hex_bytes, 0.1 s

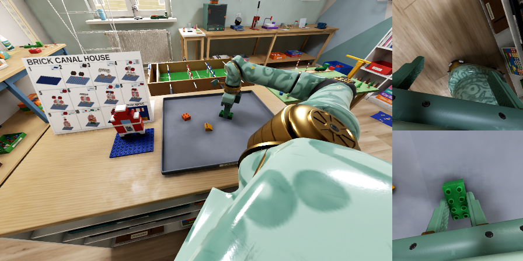R 149 402 505, 0 100 -1, 42 1 91, 30. L -350 560 -144, 0 100 0, 53 0 85, 110. Base. Head -58 46. Camera 1226, 0 72 69, 100 0 0

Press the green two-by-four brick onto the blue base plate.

8217C87BD800800800D4B800800800800800800000800800800800800
